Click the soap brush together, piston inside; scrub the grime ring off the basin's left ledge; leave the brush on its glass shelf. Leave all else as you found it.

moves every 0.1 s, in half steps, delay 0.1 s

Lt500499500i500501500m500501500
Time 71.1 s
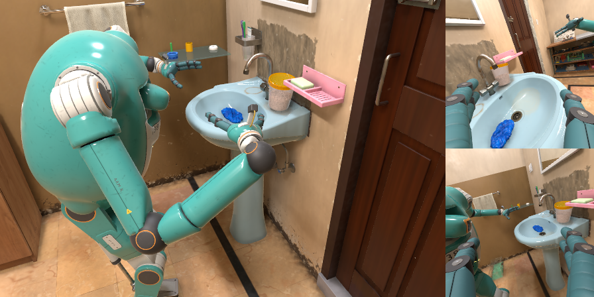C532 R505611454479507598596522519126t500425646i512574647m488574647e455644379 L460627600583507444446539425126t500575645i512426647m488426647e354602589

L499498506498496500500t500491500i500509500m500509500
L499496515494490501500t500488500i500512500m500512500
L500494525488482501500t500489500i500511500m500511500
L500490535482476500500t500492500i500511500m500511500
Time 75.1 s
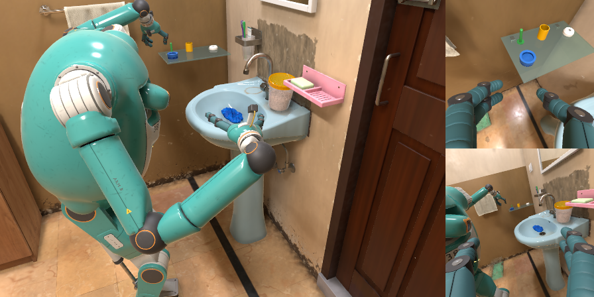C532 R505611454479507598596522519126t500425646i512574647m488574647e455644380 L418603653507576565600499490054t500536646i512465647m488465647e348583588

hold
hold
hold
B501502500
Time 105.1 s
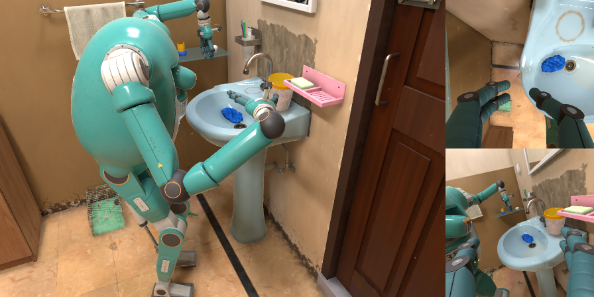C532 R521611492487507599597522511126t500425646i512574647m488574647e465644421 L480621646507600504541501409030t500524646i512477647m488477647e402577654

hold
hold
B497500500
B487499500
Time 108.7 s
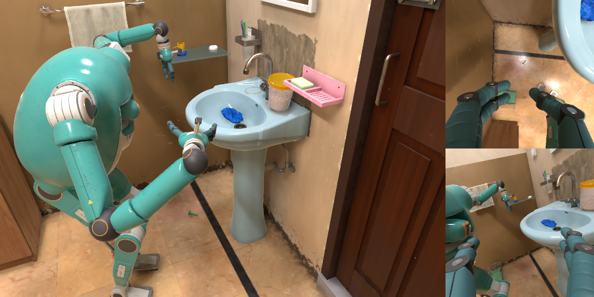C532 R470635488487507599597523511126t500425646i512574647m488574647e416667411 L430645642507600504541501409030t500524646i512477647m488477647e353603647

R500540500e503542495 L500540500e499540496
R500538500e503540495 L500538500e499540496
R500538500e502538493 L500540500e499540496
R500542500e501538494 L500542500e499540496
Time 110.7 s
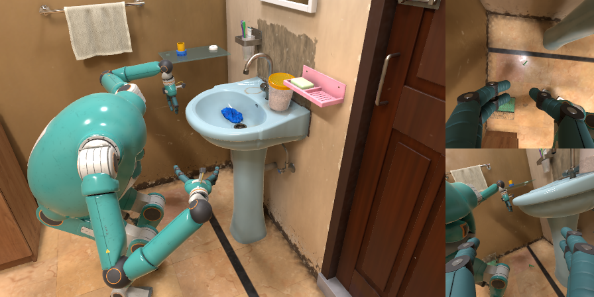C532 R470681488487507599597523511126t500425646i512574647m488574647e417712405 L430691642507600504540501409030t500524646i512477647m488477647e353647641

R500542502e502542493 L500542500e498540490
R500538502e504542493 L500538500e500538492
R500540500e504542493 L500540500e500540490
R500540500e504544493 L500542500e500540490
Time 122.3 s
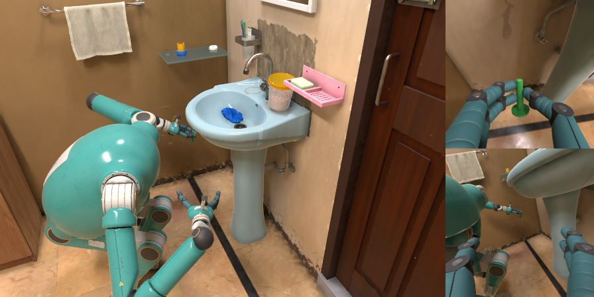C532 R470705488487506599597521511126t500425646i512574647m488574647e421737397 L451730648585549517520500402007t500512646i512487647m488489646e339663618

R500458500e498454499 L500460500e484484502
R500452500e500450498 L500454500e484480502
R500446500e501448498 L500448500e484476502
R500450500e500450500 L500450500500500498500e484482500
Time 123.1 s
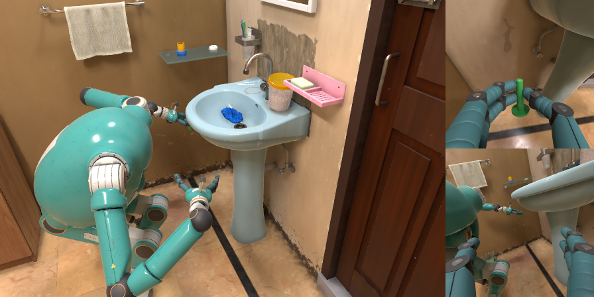C532 R470685488487506599597521511126t500425646i512574647m488574647e420716397 L451710648586549517520500402007t500512646i512487647m488489646e332656618

R500462500e495454503 L500462500e490490502
R502460500e497454503 L500462500e490488502
R500462500e497456503 L500462500e492488502
R500460500e499456502 L502458500e492486502
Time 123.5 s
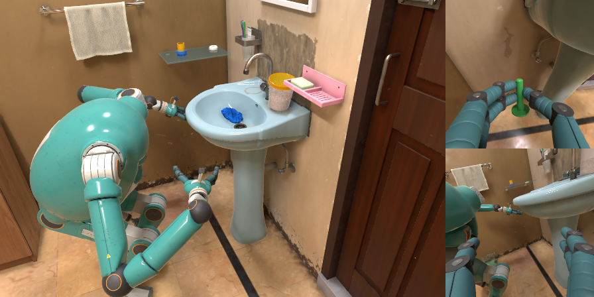C532 R470678488487506599597521511126t500425646i512574647m488574647e419708397 L450702648586549517520500402007t500512646i512487647m488489646e331654619

R500460500e499456502 L502460500e494484501
R500460500e499456502 L500462500e494484501
R500462500e497458503 L500462500e494482501
R500462500e497458503 L500462500e497482503
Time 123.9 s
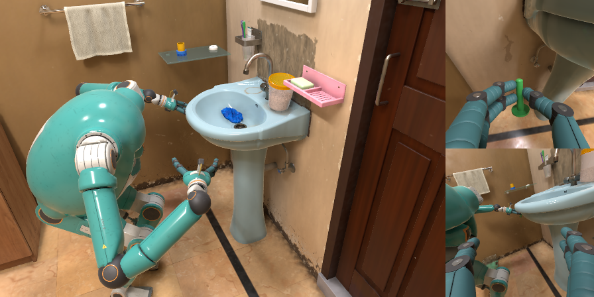C532 R470669488487506599597521511126t500425646i512574647m488574647e419699398 L451694648586549517520500402007t500512646i512487647m488489646e329651619

R500458500e499458502 L502458500e497478503
R500458500e500458502 L500458500e497478503
R502460500e500460502 L502460500e499480502
R502462500e499460502 L502462500e499480502
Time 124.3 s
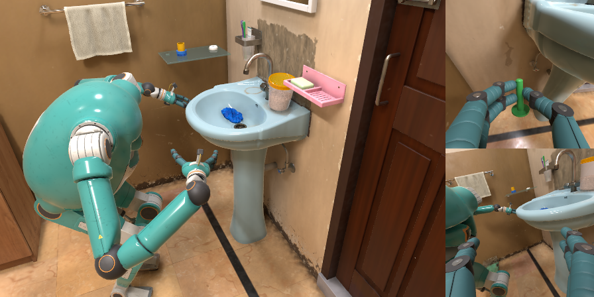C532 R470659488487506599597521511126t500425646i512574647m488574647e418688398 L451684648586549517520500402007t500512646i512487647m488489646e328646620

R500462500e499458502 L500462500e498478500
R500458500e500458500 L500458500e498474500
R500458500e500460500 L500458500e499474502
R500460500e500460502 L500460500e499476502
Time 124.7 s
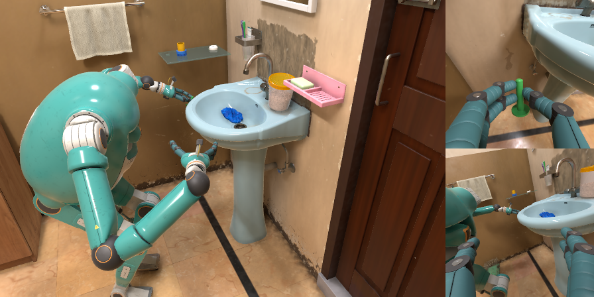C532 R470651488487506599597521511126t500425646i512574647m488574647e418681398 L451676648586549518520500402007t500512646i512487647m488489646e328642620

R500462500e499460502 L500462500e498476500
R500458500e500458502 L500458500e500474502
R500460500e500458502 L502458500e500476502
R500458500e500458500 L501458498e500476502
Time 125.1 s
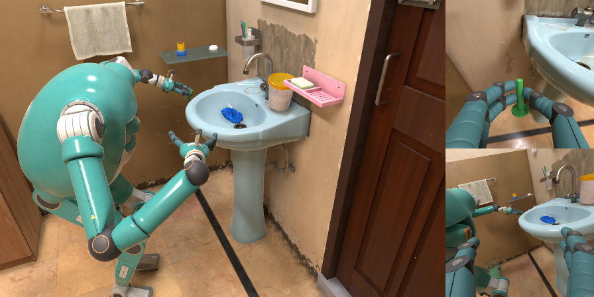C532 R470642488487506599597521511126t500425646i512574647m488574647e418672399 L451667648586549518520500402007t500512646i512487647m488489646e328636620

R500458500e500458502 L500458498e500476502
R500458500e500458502 L500458500e500474502
R500458500500500498500e500458502 L500458500e500476502
R500460500e499458502 L500462500e500478500
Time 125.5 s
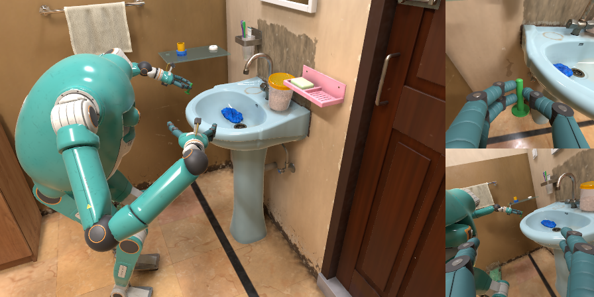C532 R470632488487507599597521511126t500425646i512574647m488574647e418661399 L451657648586549518520500402007t500512646i512487647m488489646e328630620

R500460500e497456503 L500460500e500478500
R500458500e497454503 L500458500e500478502
R500458500e497456505 L500460500e500480502
R500458500e495456505 L500460500e502482501
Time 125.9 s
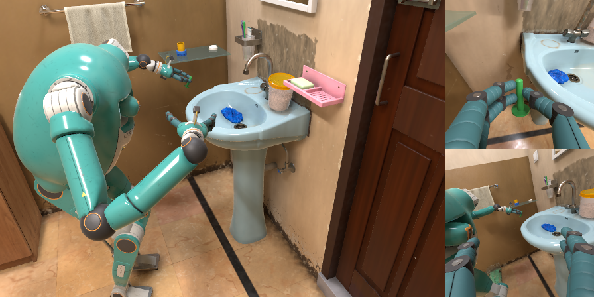C532 R470624488487507599597520511126t500425646i512574647m488574647e418654399 L451649648586548518520500402007t500512646i512487647m488489646e328626621

R500458498e495454505 L500458500e502482501
R500460498e493452506 L500460500e502484501
R500464500e492452508 L500464500e504486501
R500468500e488454511 L500468500e504490499
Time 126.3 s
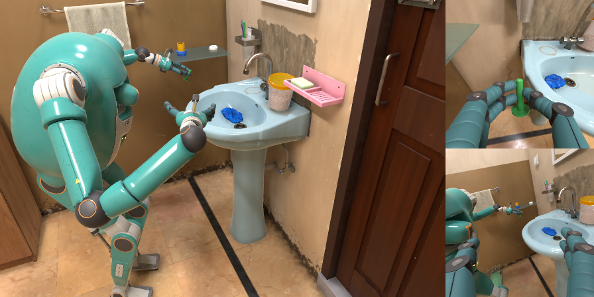C532 R470615488487507599597520511126t500425646i512574647m488574647e416641401 L451639648586548518520500402007t500512646i512487647m488489646e328621621

R500474500e488460511 L500474500498500500500e504494499
R500484500499500502500e491470506 L500482500e504498499
R500492500e495482503 L500490498500500502500e504502499
Re499494502 L500496500500500502500e504504499
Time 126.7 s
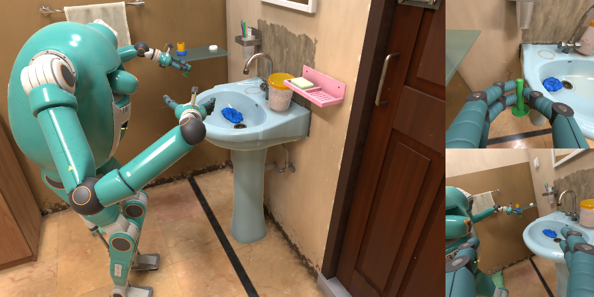C532 R470611488487507599597522511126t500425646i512574647m488574647e414635403 L451635648586549517520499402007t500512646i512487647m488489646e329621620

R500498500500500500500 L500498500e502502500
Le502502500
L500496500500500500500
hold
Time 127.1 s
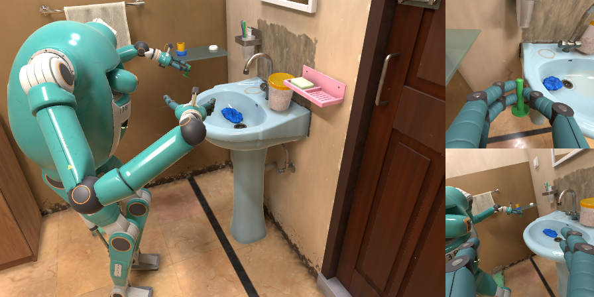C532 R470611488487507599597522511126t500425646i512574647m488574647e414635403 L451635648585550518520500402007t500512646i512487647m488489646e330622620

hold
B504500500
B513502500
B527503500
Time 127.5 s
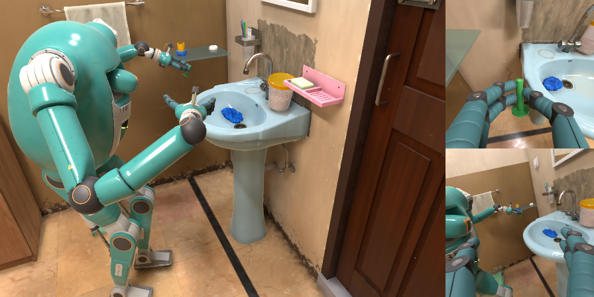C532 R471611488487507599597522511126t500425646i512574647m488574647e414635403 L451635648585549518520500402007t500512646i512487647m488489646e330622620

B541505500
B551506500
B557507500
B560507500
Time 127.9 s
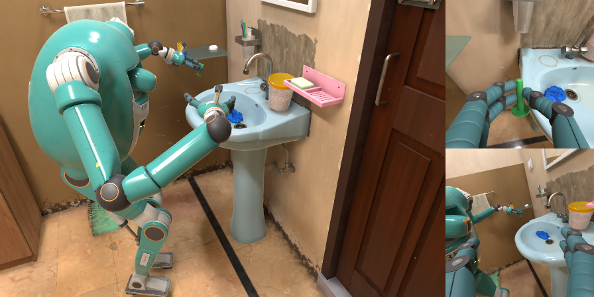C532 R490611490487507599597522511126t500425646i512574647m488574647e430635405 L470635650585550518520500402007t500512646i512487647m488489646e346621622

B559507500
B554506500
B545505500
B533504500
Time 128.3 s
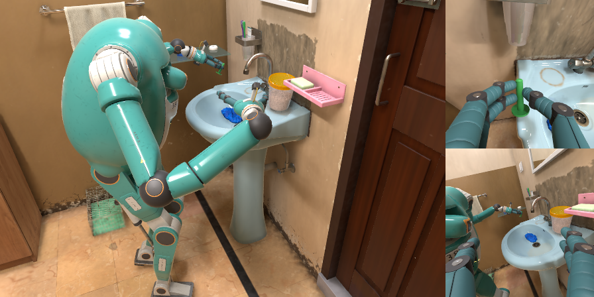C532 R515611493487507599597522511126t500425646i512574647m488574647e456635408 L495635653585550518520500402007t500512646i512487647m488489646e371621625

B520502500
hold
hold
hold
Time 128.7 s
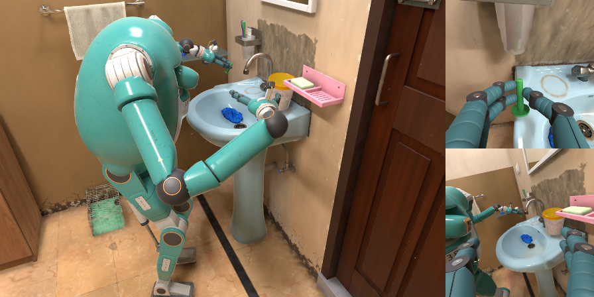C532 R522611493487507599597522511126t500425646i512574647m488574647e466635409 L503635654585550518520500402007t500512646i512487647m488489646e381621626

hold
hold
hold
hold
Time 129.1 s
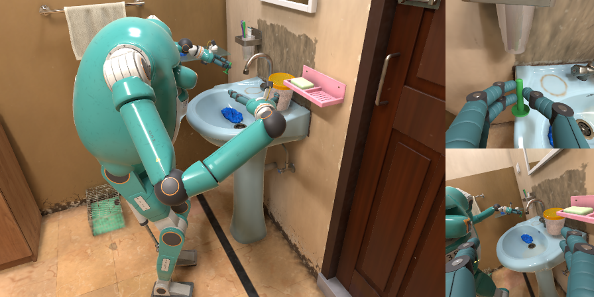C532 R521611493487507599597522511126t500425646i512574647m488574647e465635409 L502635654585550518520500402007t500512646i512487647m488489646e381621626

L498484500
L499468502
L491462515503492497500
R500500500 L482466527508484492500
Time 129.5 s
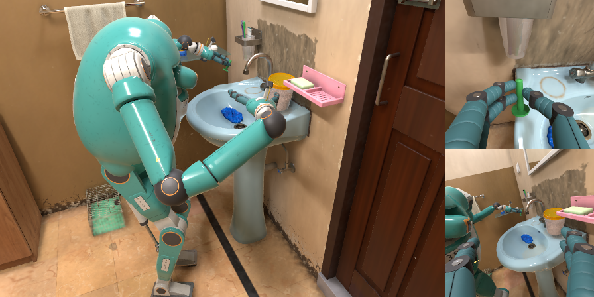C532 R521611493487507599597522511126t500425646i512574647m488574647e465635409 L502631654585549518521500402007t500512646i512487647m488489646e381620627

L473474540513476486500t500492497i500503499
L468482547515472484500
L467488551515472484500
L466490554515472486500
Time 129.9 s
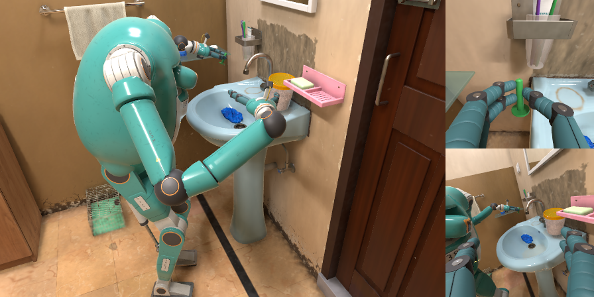C532 R521611493487507599597522511126t500425646i512574647m488574647e465635409 L495625665584537540541507409007t500512646i512486647m488489646e379628616

L465490552517470486500
L467488551517470486500
L469488551515470484500
L470488553515470484500
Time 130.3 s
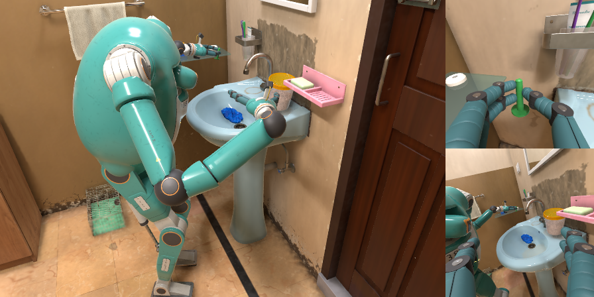C532 R521611493487507599597522511126t500425646i512574647m488574647e465635409 L488622676577524559558511420007t500512646i512486647m488489646e382636607

L468488553517470486500
L468488553517470486500
L469488551515470484500
L471490550515472484500
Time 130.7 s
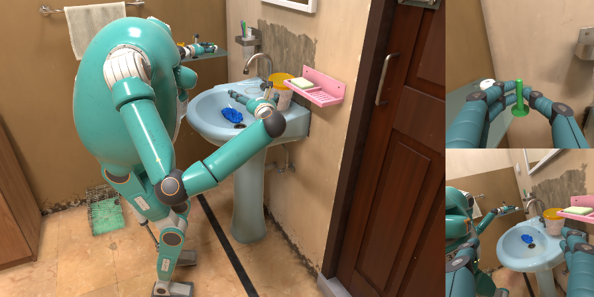C532 R521611493487507599597522511126t500425646i512574647m488574647e465635409 L479619689562505579578511438007t500512646i512486647m488489646e396649596

L476496543514476488500
L479504534510480491500
L488514519507488494500
L496522507
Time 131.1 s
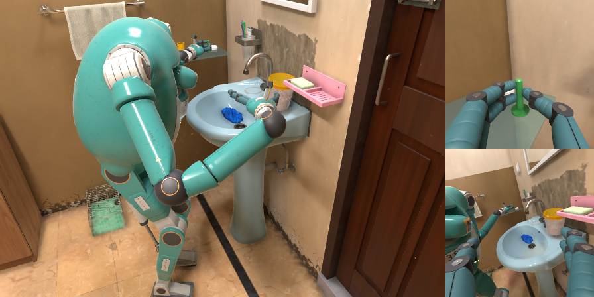C532 R521611493487507599597522511126t500425646i512574647m488574647e465635409 L475619697550495586586510451007t500512646i512486647m488489646e406654591

L500526500
L501524498t500495498i500503499m500505498
L501516498t500498499i500501499m500502499
L500504500t500501500i500499500m500499500
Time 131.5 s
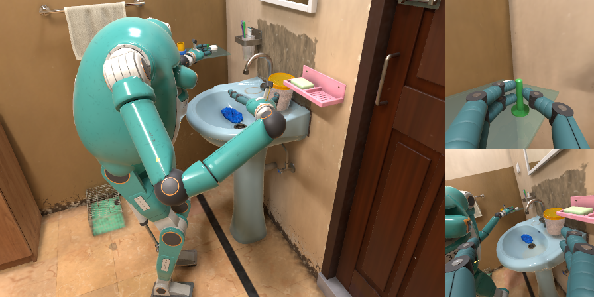C532 R521611493487507599597522511126t500425646i512574647m488574647e465635409 L475623697550494587587510451008t500512646i512486647m488488646e407655588

Lt500502500i500498500m500498500
Lt500504500i500497500m500497500
Lt500504500i500495500m500496500
L500500500t500512500i500490500m500489500
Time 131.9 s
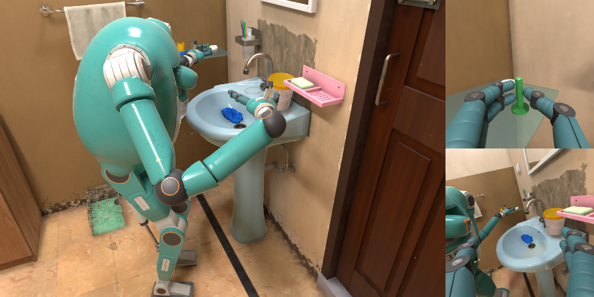C532 R521611493487507599597522511126t500425646i512574647m488574647e465635409 L475624697550494587587510451013t500515646i512484647m488486647e407655588

Lt500510500i500493500
Li500495499m500493500
Lt500502499
hold
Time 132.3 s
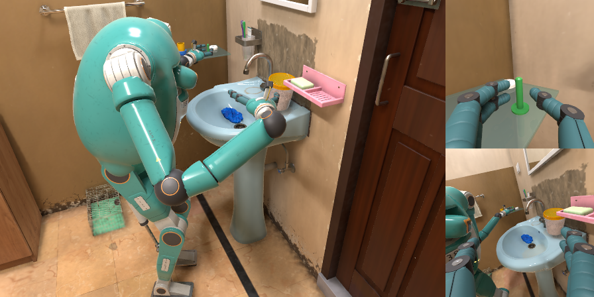C532 R521611493487507599597522511126t500425646i512574647m488574647e465635409 L475624697550494587587510451032t500525646i512476647m488477647e407655588

hold
hold
hold
L500488502487500507500e489492530
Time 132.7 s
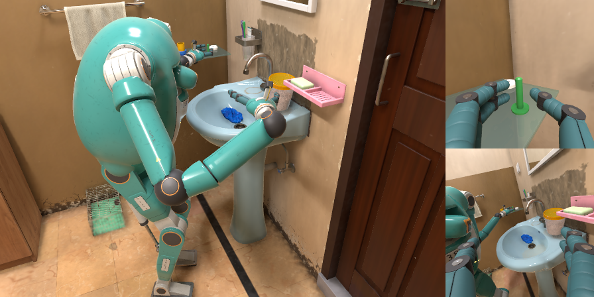C532 R521611493487507599597522511126t500425646i512574647m488574647e465635409 L475624697550494587587510451032t500525645i512476646m488476647e407655588

L503476503473498517500e480484561
L502470501470498520500e482476578
L502472501470500520500e488472585
L502474501468500522500e494466592
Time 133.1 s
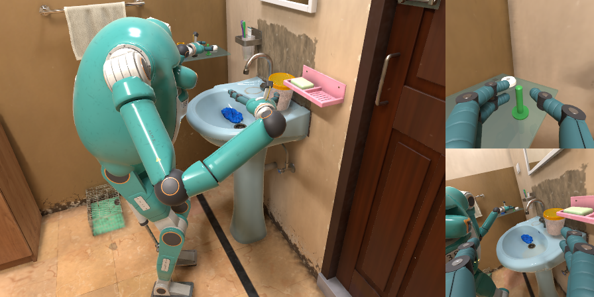C532 R521611493487507599597522511126t500425646i512574647m488574647e465635409 L475619697548515586586511450032t500525645i512476646m488476647e404652598

L502474501468500522500
L502476501468500520500
L502480501468500520500t500496500i500504500m500504500
L502480501468500522500m500505500
